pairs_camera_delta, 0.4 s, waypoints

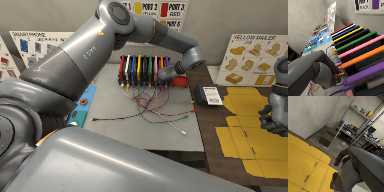R 462 106 409, 9 54 84, -12 84 -53, 8, tips 18 29 108, 25 64 109, 6 44 75, -13 40 67. L 107 -94 634, -1 36 93, 100 -6 4, 0, tips 15 -36 124, 24 -52 125, 6 -51 124, -14 -43 56. Base. Head 18 58. Camera 577, 0 -54 -84

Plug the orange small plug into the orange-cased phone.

R: position x=+0 y=+0 z=+0 thumb thumb_x=+0 thumb_y=+0 thumb_z=+0 index index_x=+0 index_y=+0 index_z=+0 middle middle_x=+0 middle_y=+0 middle_z=+0 ring ring_x=+0 ring_y=+0 ring_z=-1 | L: position x=+0 y=-5 z=+4 rotation rx=+0.4 ry=+0.1 rz=+0.0 grip=+1 thumb thumb_x=+4 thumb_y=-24 thumb_z=-10 index index_x=-1 index_y=+15 index_z=-6 middle middle_x=+0 middle_y=+10 middle_z=-5 ring ring_x=+0 ring_y=+0 ring_z=+0 | base forward=+0 left=+0 turn_left=+0.0 | head pan=+0.1 tilt=+0.0
